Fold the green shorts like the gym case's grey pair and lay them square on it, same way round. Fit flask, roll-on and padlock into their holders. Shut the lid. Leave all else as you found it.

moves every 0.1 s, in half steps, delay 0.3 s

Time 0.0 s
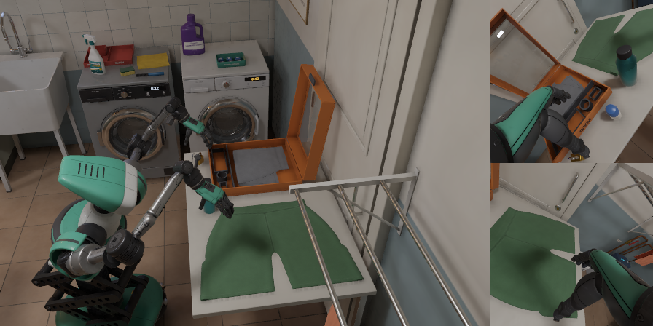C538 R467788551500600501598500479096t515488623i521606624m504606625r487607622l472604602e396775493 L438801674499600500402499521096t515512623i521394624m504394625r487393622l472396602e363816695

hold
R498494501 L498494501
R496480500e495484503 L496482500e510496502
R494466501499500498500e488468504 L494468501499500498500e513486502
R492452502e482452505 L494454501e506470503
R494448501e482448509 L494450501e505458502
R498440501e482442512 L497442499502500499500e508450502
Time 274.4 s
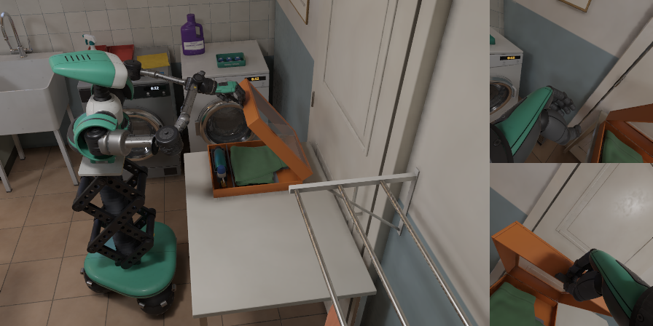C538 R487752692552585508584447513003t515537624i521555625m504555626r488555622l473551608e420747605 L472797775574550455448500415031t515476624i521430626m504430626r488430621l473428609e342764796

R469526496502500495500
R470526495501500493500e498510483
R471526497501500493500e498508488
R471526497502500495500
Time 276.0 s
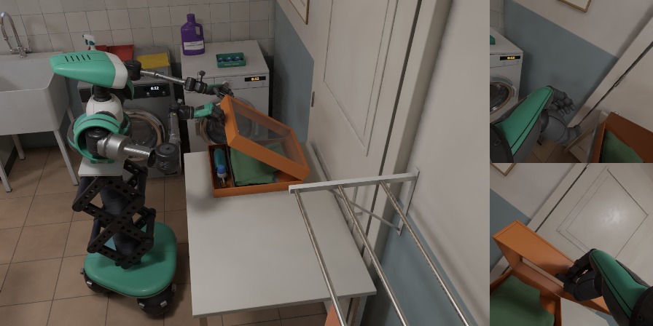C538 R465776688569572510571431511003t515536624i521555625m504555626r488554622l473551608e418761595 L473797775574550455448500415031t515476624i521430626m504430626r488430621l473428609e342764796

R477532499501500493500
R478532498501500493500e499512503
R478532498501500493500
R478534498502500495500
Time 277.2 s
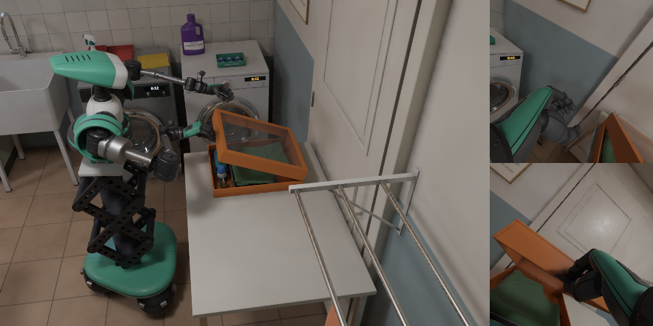C538 R453797687579560511559420509004t515536624i520555625m504555626r488554622l473551608e416773596 L473797775574550455448500415031t515476624i521430626m504430626r488430621l473428609e342764796

R484538500502500495500
R484536500501500493500
R484536500501500493500e495518512
R486536499502500495500e495516512
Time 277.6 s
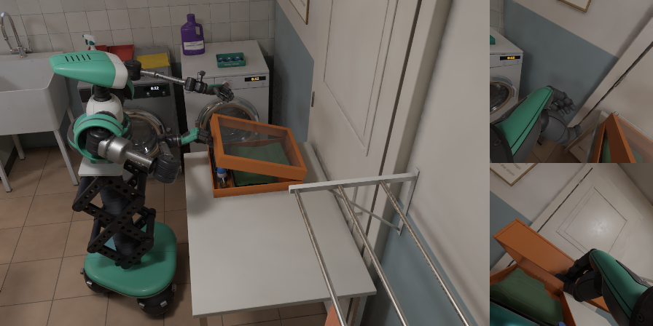C538 R451805686582556512556417508004t515536624i520555625m504555626r488554622l473551608e415777597 L473797775574550455448500415031t515476624i521430626m504430626r488430621l473428609e342764796

R486536499502500495500
R487538500502500495500e487534505
R487536500502500495500e480542501
R489530501502500495500e480538497
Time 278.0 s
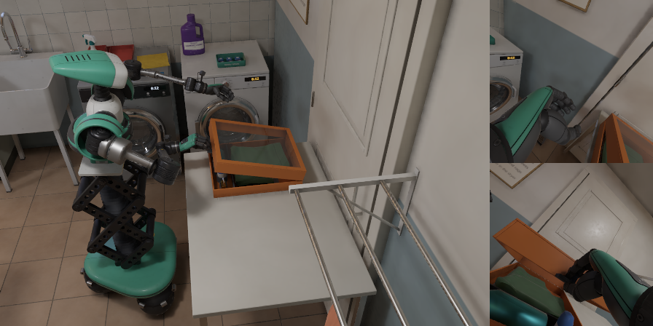C538 R448813686585552512551414507004t515536625i520555625m504555626r488554622l473551608e414781599 L473797775574550455448500415031t515476624i521430626m504430626r488430621l473428609e342764796

R491522500e483528498
hold
R496502500500500500500
hold
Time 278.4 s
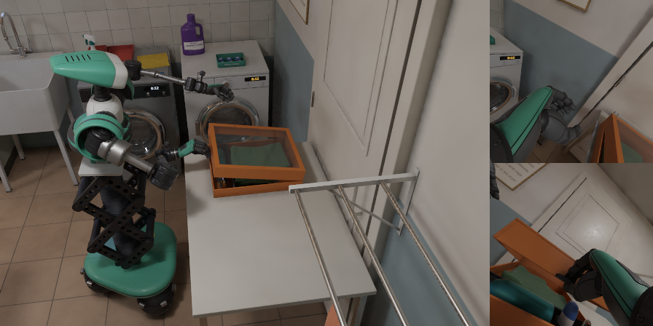C538 R447820686587547513547412506004t515536625i520555625m504555626r488554622l473551608e411788600 L473797775574550455448500415031t515476624i521430626m504430626r488430621l473428609e342764796

R496498502
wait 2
R496500500
R494504501
R494508501500500500500
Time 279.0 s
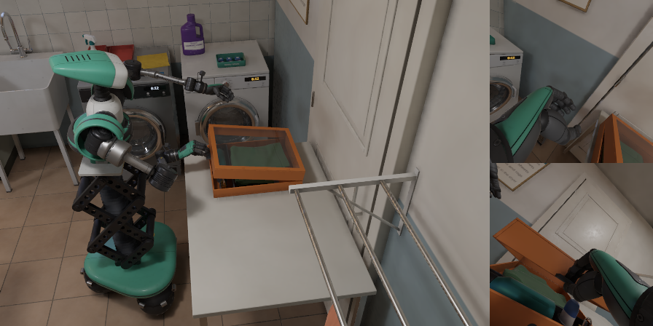C538 R447821686588547512546412506004t515536625i520555625m504555626r488554622l473551608e410790600 L473797775574550455448500415031t515476624i521430626m504430626r488430621l473428609e342764796

R493510499e491514496
R493510499500498500500e487518493
R493510499500498500500e487518493
R493508499502500499500e489514497
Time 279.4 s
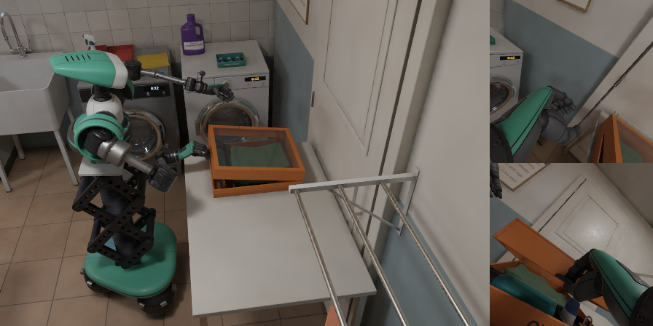C538 R446822686588546512546411506004t515536625i520555625m504555626r488554622l473551608e409791600 L473797775574550455448500415031t515476624i521430626m504430626r488430621l473428609e342764796

R493508499502500499500
R493508499
R493510499500500500500
R493508499499500498500
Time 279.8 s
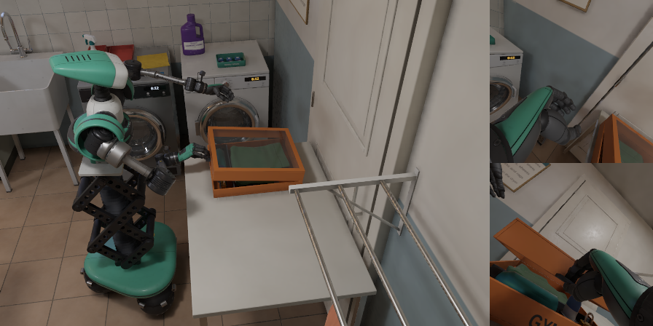C538 R446825686588545513545411506004t515535625i520555625m504555626r488554622l473551608e407794599 L473797775574550455448500415031t515476624i521430626m504430626r488430621l473428609e342764796

R493508499
R493510499500500500500
R493510499502500499500
R493510499
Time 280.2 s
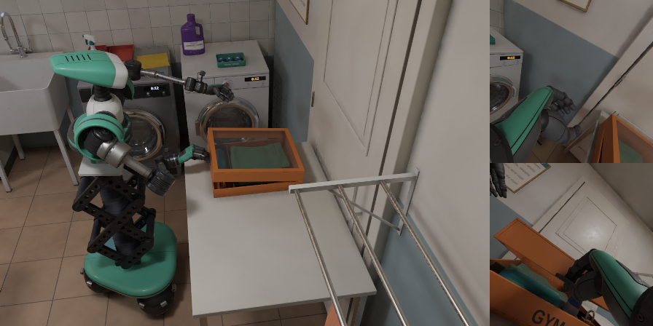C538 R446827685589543513543410507004t515536625i520555625m504555626r488554622l473551608e406795600 L473797775574550455448500415031t515476624i521430626m504430626r488430621l473428609e342764796

R493510499500500500500
R493510499500500500500
R493510499
R493510499500500500500e487514498
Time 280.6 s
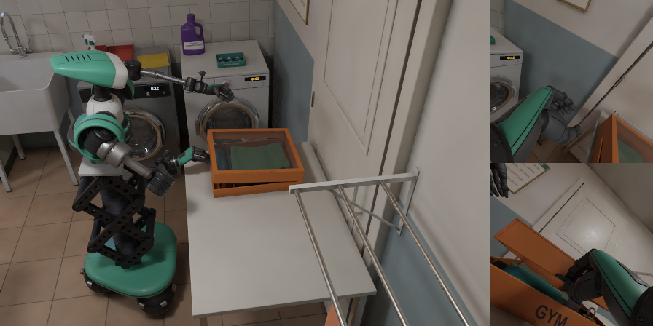C538 R445829685590542514542409506004t515535625i520555625m504555626r488554622l473551608e405797601 L473797775574550455448500415031t515476624i521430626m504430626r488430621l473428609e342764796

R493510499e484518495
R493510499502500499500e486516496
R493510499
R493510499499500498500
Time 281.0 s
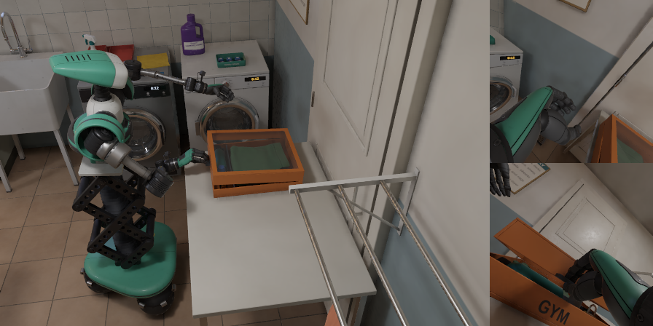C538 R445832685590541513541409506004t515535625i520555625m504555626r488554622l473551608e404798601 L473797775574550455448500415031t515476624i521430626m504430626r488430621l473428609e342764796

R493510499
R493512499500500500500
R493512499
R493512499500500500500
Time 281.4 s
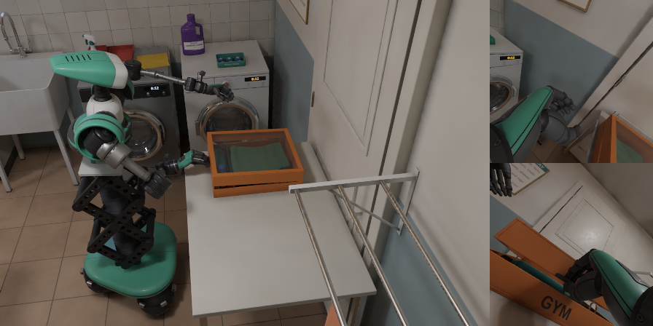C538 R445834685591539514539408506004t515536625i520555625m504555626r488554622l473551608e402801601 L473797775574550455448500415031t515476624i521430626m504430626r488430621l473428609e342764796

R493514499500500500500
R493516499
R498496501500500500500
R498494501499500503500i500489496m500491497r500496498
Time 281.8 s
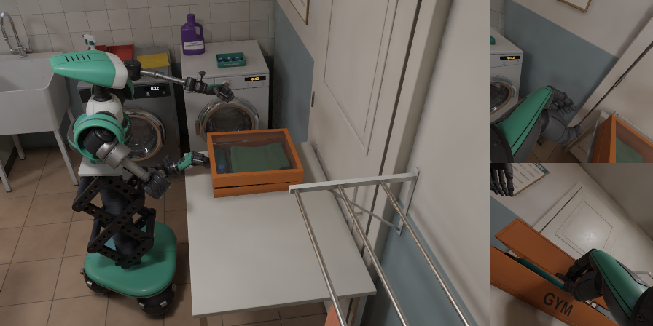C538 R445836685592537514537407506005t515537624i521556626m504557627r487556623l473551608e401802602 L473797775574550455448500415031t515476624i521430626m504430626r488430621l473428609e342764796

hold
R497502499
hold
hold
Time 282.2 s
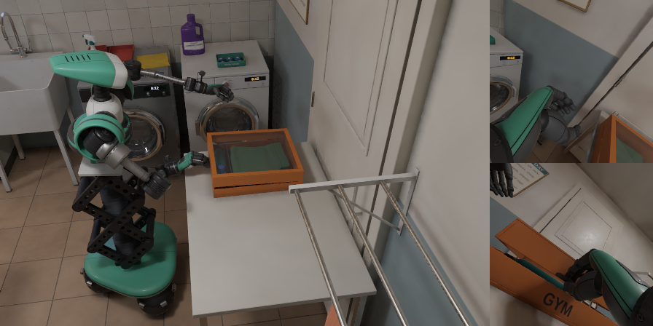C538 R444835685592537514537407506004t515537624i521557626m504557627r487556622l473551608e401802602 L473797775574550455448500415031t515476624i521430626m504430626r488430621l473428609e342764796

Rt502524490i499488495m501491496
R496504500t504535482i498481492m501488494r501496498
R496506500t505537479i498480490m501487493r501495498
R495508498t505537480i500478490m501486493
R495508498
R496510500i497480491
R496510500
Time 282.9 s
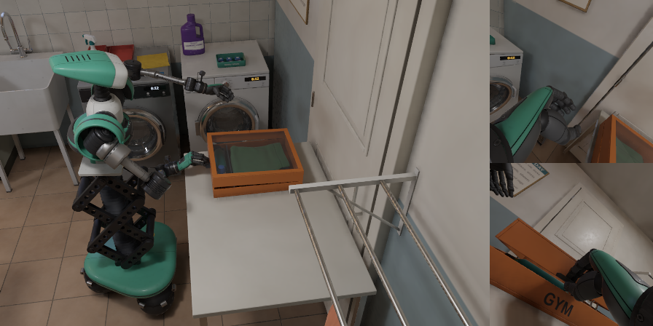C538 R444835686592537514537407506004t515538624i519556626m503557627r487556622l473551608e401802602 L473797775574550455448500415031t515476624i521430626m504430626r488430621l473428609e342764796

R496512500
R496512497i499478490m502485493
R496514497
R496514497
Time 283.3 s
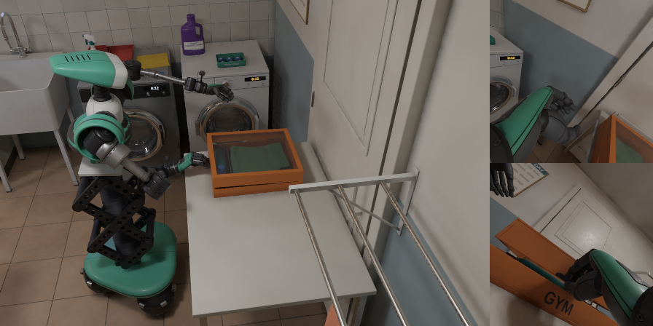C538 R444836685592536514536407505004t515538624i520556626m502557627r487556622l473551608e401803602 L472797775574550455448500415031t515476624i521430626m504430626r488430621l473428609e342764796

R496516500
R496516500i497479490
R496518500
hold
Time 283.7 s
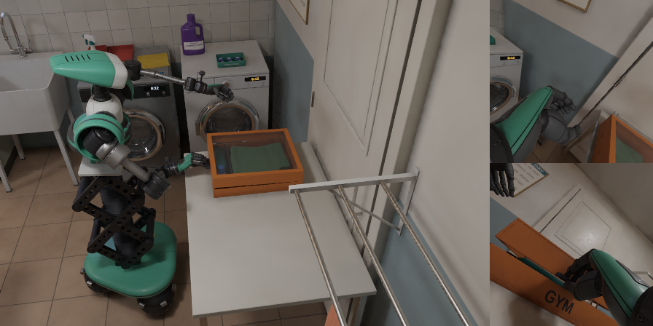C538 R444837685592536514536407505003t516538624i523556626m502557627r487556622l473551608e400803602 L472797775574550455448500415031t515476624i521430626m504430626r488430621l473428609e342764796

R496502497t505539479i501479490r500497499
R496502497
R496504497
R496506500t504538479i497482491
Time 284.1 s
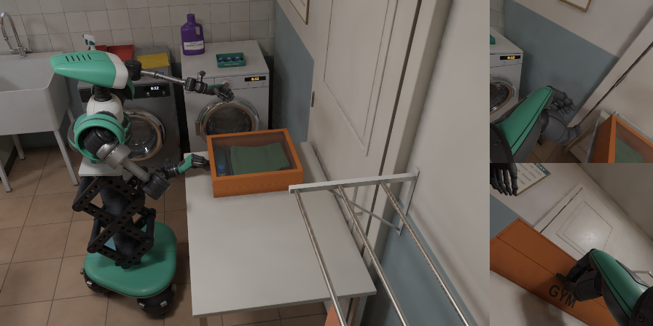C538 R444840686592537514536407506004t515537624i517555625m502556627r487554622l473551608e400804603 L473797775574550455448500415031t515476624i521430626m504430626r488430621l473428609e342764796

hold
Ri494483492
Ri491485493
Ri494482492m503485492r501496499
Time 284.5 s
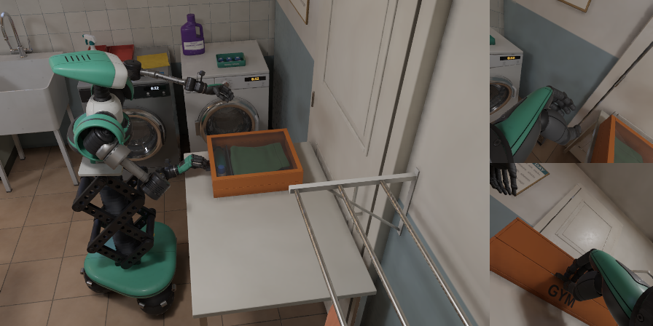C538 R444840685592536514536407505004t516537624i526555625m502556627r487555622l473551608e399804603 L472797775574550455448500415031t515476624i521430626m504430626r488430621l473428609e342764796

Rt505537480i499479491m503484492
hold
hold
hold
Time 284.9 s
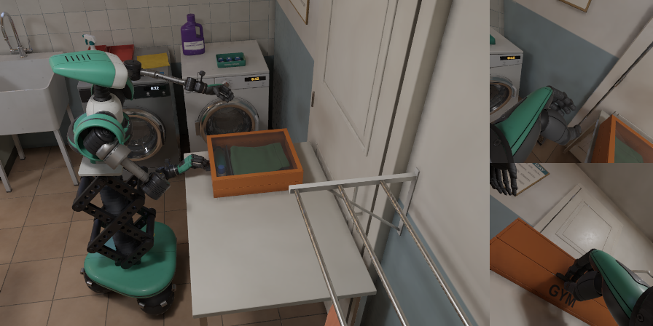C538 R444840685592536514536407505004t515538624i523556625m503557627r487555622l473551608e399804603 L472797775574550455448500415031t515476624i521430626m504430626r488430621l473428609e342764796

R500500500500500500500i501478490r501495498
hold
hold
R498500501i498481491
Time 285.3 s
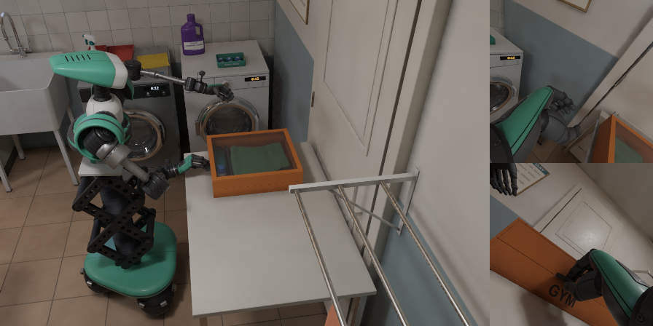C538 R444840686592536514536407506004t515537624i518556625m503557627r487555623l473551608e399804603 L472797775574550455448500415031t515476624i521430626m504430626r488430621l473428609e342764796

hold
R500500500500500500500
hold
hold
hold
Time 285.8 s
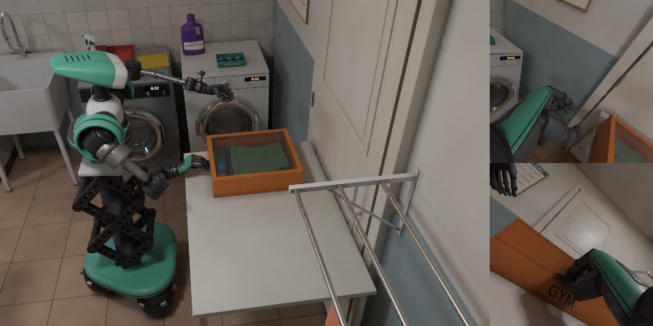C538 R444840685593535514535406506003t516537624i522555625m504556626r487554622l473551608e399804604 L473797775574550455448500415031t515476624i521430626m504430626r488430621l473428609e342764796

R500500500500500500500
hold
hold
hold
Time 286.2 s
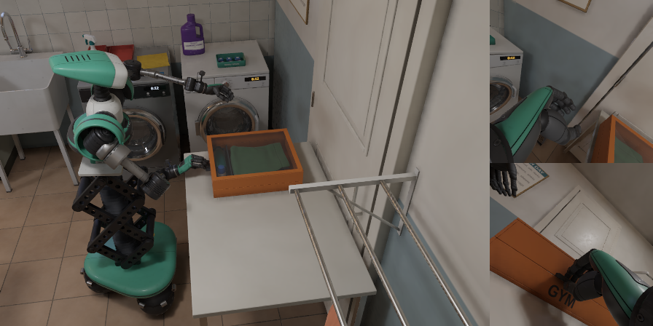C538 R444840685593534514534406506003t516537624i522555625m504556626r487554622l473551608e399804604 L472797775574550455448500415031t515476624i521430626m504430626r488430621l473428609e342764796

Rt502530486i498486494m501489495r500497499
Rt500511496i499495498m500496498r500499500
Rt500499500i500501500m500501500r500501500
Rt500499500i501501500r500501500l500502500
R500500500t500499500i501502500m500502500r500502500l500503500
Rt500499500i500502500m500502500r500503500l500503500
Rt500496500i500505500m500507500r500507500l499507500
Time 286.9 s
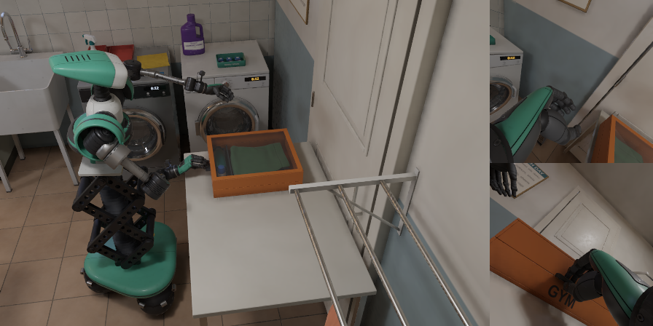C538 R444839685593534514533406506006t516535625i521556625m503556626r487555622l473551608e399804604 L472797775574550455448500415031t515476624i521430626m504430626r488430621l473428609e342764796

Rt500495500i499506500m500506499r500507499l499510500
Rt500498500i499504500m500503499l500509501
hold
hold
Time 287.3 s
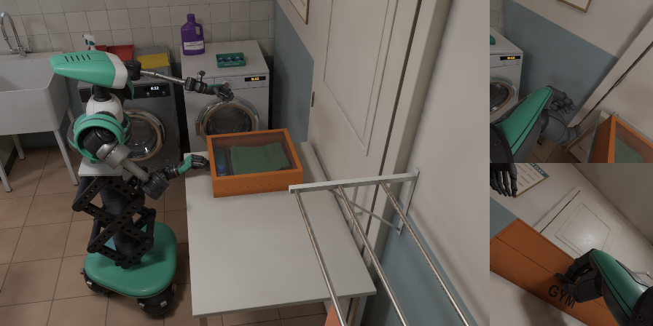C538 R444840685593534514534406506012t515533625i522559626m504560627r487559622l472556608e399804604 L472797775574550455448500415031t515476624i521430626m504430626r488430621l473428609e342764796

hold
R488502499500500504500t499496500i500505500m500504500r500504500l500505500
R476502497499500512500t499490500i500510500m500510500r500510500l500510500
R466500496499500512500t500485500i500515500m500515500r500512500l500514500
R463498495501500506500t500483500i500516500m500517500r501514501l500517500e485510485
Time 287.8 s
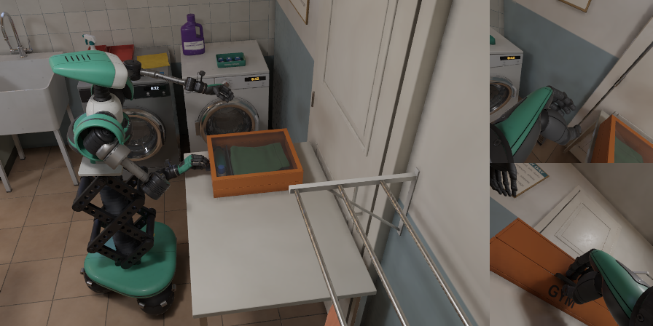C538 R444840685593534514534406506017t516531625i521563626m504563626r487564621l472565609e399804604 L472797775574550455448500415031t515476624i521430626m504430626r488430621l473428609e342764796

R463498490500500504500t500487500i500513500m500513500r500513500l500513500e478516480
R467494486500500504500i500507500r500509500e481510476
R470488482498498505500e490502473
R472484481498498505500e488500465
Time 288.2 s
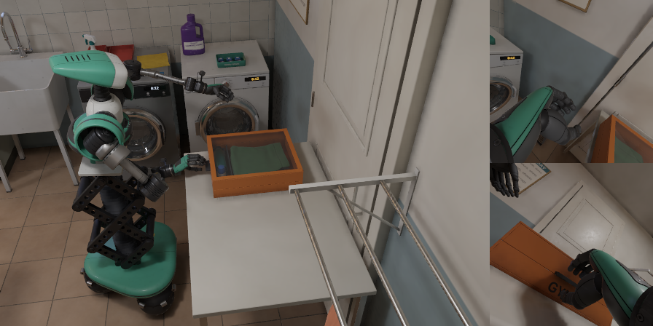C538 R438840685590540514540409506048t515516625i521579626m504579626r487577622l472581610e397806601 L472797775574550455448500415031t515476624i521430626m504430626r488430621l473428609e342764796

R474480477499496507500e483502459
R476474477501496506500e485496458
R478474476500496504500
R482474475498498505500
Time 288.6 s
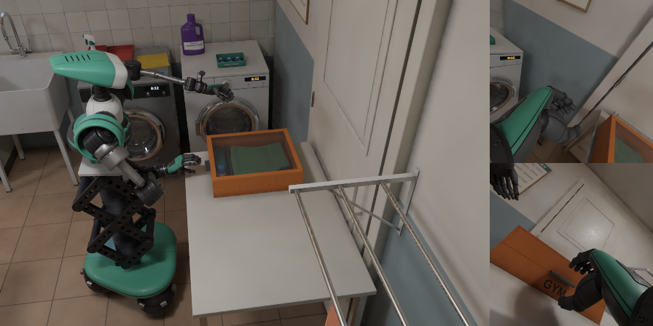C538 R431838681589544514544410507062t515508625i521585626m504586626r487586622l472588610e394807595 L472797775574550455448500415031t515476624i521430626m504430626r488430621l473428609e342764796

R485472476498498505500
R486472478499498507500
R486470478499498507500
R488470477498500505500
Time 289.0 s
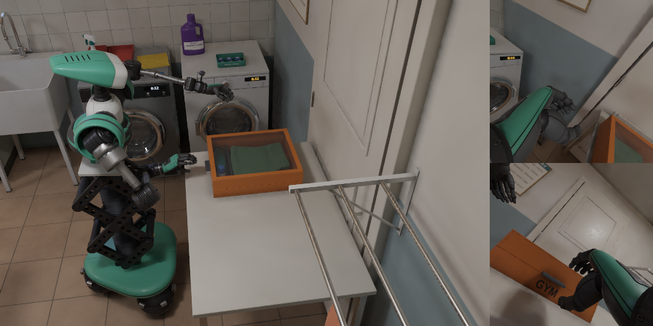C538 R427833676586548517547412508062t515508625i521585626m504586626r487586622l472588610e392805587 L472797775574550455448500415031t515476624i521430626m504430626r488430621l473428609e342764796

R491472482499500503500
R493480488499500503500
R498488492
hold
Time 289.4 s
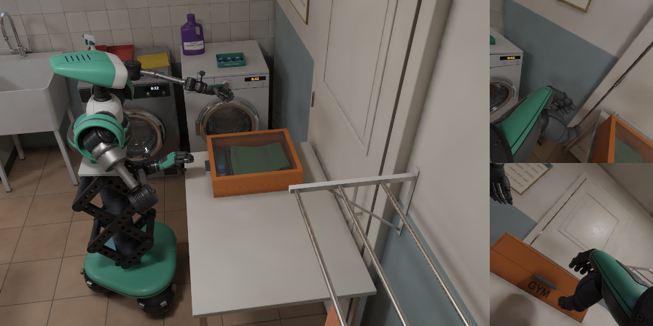C538 R424827671583553517552415510062t515508625i521585626m504586626r487586622l472588610e391802581 L472797775574550455448500415031t515476624i521430626m504430626r488430621l473428609e342764796

hold
hold
hold
hold
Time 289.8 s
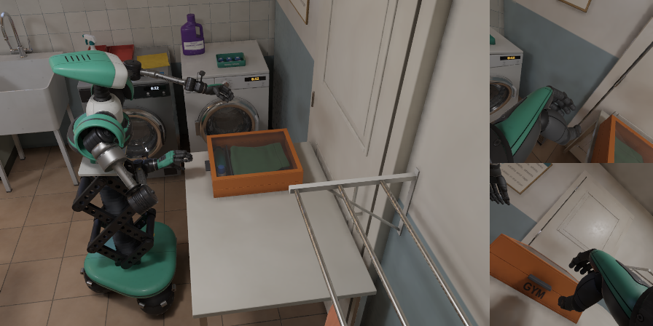C538 R423824670583554517553416510062t515508625i521585626m504586626r487586622l472588610e391800578 L472797775574550455448500415031t515476624i521430626m504430626r488430621l473428609e342764796

hold
R500502500
hold
hold
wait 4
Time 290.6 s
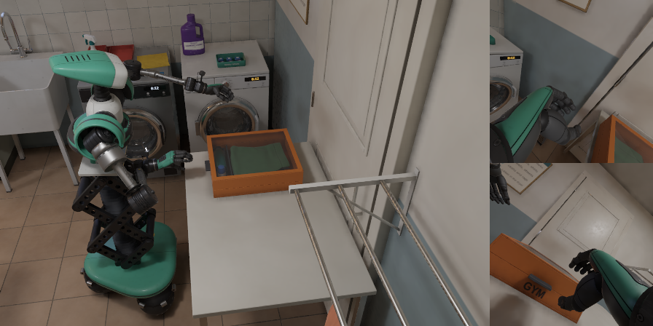C538 R423825670583554517553416510062t515508625i521585626m504586626r487586622l472588610e391801578 L472797775574550455448500415031t515476624i521430626m504430626r488430621l473428609e342764796

hold
hold
hold
hold
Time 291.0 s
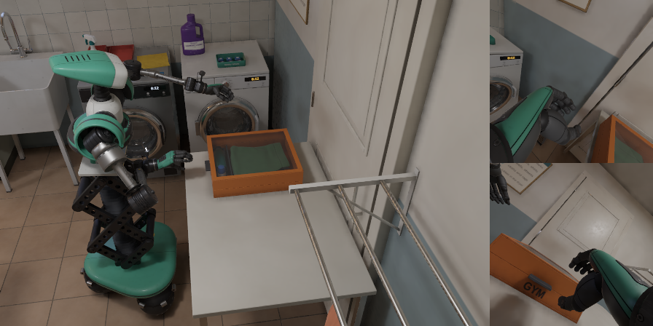C538 R423825670583554517553416510062t515508625i521585626m504586626r487586622l472588610e391801578 L472797775574550455448500415031t515476624i521430626m504430626r488430621l473428609e342764796

hold
hold
hold
hold
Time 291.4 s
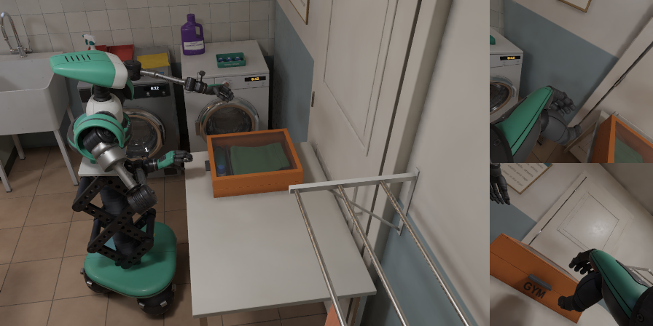C538 R423825670583554517553416510062t515508625i521585626m504586626r487586622l472588610e391801578 L472797775574550455448500415031t515476624i521430626m504430626r488430621l473428609e342764796

done
